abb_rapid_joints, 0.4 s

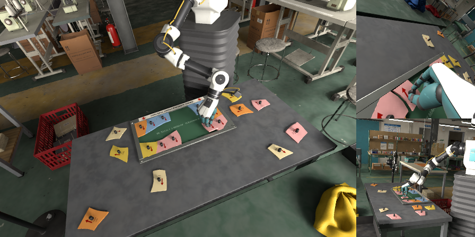R joints -29 53 101 15 -84 120, 223 -581 50, 0 0 -100, -22 -98 0, 1, tips 15 35 125, 16 58 126, 6 44 66, -10 41 59, -21 40 53. Torso joints 445. Base. Camera 465 -1136 737, -42 55 -72, 86 49 -13
MoveAbsJ [-29.3,53.1,100.8,14.8,-84.3,120.5], vmax, fine, tool0;
g_MoveTo 1.1;
Set_thumb [15.2,35.3,124.8];
Set_index [15.6,58.4,126.3];
Set_middle [6.3,44.3,66.4];
Set_ring [-9.8,41.3,58.6];
Set_little [-21.3,40.1,53.1];
Set_torso [445.4];
Set_base [0.0,0.0,0.0];

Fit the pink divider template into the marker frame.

MoveAbsJ [-29.2,52.2,99.2,14.0,-83.5,120.7], vmax, fine, tool0;
g_MoveTo 0.0;
Set_thumb [16.5,44.2,122.1];
Set_index [17.0,49.3,123.7];
Set_middle [6.2,44.1,66.9];
Set_ring [-9.6,40.7,59.2];
Set_little [-20.8,39.6,53.7];
Set_base [0.1,0.1,0.0];
